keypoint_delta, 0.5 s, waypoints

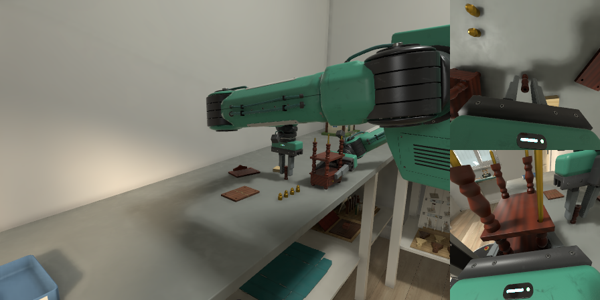R 354 328 986, -72 26 -64, -66 -1 75, 72. L 223 340 1049, 0 100 0, -66 0 75, 26. Base. Camera 371, -1 23 97, 100 3 0

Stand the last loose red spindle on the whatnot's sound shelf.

R500503500493499507506498492 L499500501519500479484500518 B500500500
